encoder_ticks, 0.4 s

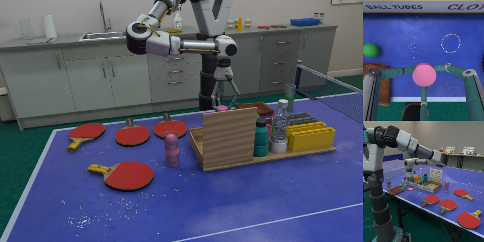R joints 46 55 -76 122 -123 84 26, 310 -165 65, 0 0 -100, -76 -65 0, 48, tips 0 -28 197, 27 16 199, -27 16 199. Torso joints 453. Base. Camera 1212 -918 576, -78 45 -44, 52 85 -4
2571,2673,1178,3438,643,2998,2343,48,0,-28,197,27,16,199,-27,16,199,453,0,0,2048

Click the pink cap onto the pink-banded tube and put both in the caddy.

2620,2825,1213,3376,769,2938,2144,33,0,8,185,-23,-12,174,22,-12,175,453,0,0,2048
